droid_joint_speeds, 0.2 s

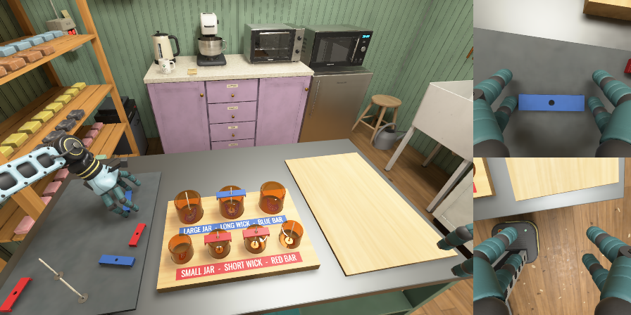R joints 80 118 -51 140 -69 94 -62, 283 -381 233, 20 -1 -98, -4 -100 0, 76, tips 19 -46 131, 19 46 131, -19 46 131, -19 -47 131. L joints 83 46 -97 54 -61 69 -166, 602 305 32, 10 -43 -90, -97 -24 0, 89, tips 19 53 131, 19 -53 131, -19 -53 131, -19 53 131. Torso joints 715. Base. Camera 139 -4 547, 78 -3 -62, -4 -100 0

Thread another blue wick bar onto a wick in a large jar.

[0.00, 0.00, 0.00, 0.00, 0.00, 0.00, 0.00, 0.31, 0.000, 0.000, 0.000, 0.000, 0.000, 0.000, 0.000, 0.000, 0.000, 0.000, 0.000, 0.000, 0.00, 0.00, 0.00, 0.00, 0.00, 0.00, 0.00, 0.22, 0.000, -0.013, 0.000, 0.000, 0.013, 0.000, 0.000, 0.013, 0.000, 0.000, -0.007, 0.001, 0.000, 0.000, 0.000, 0.00]
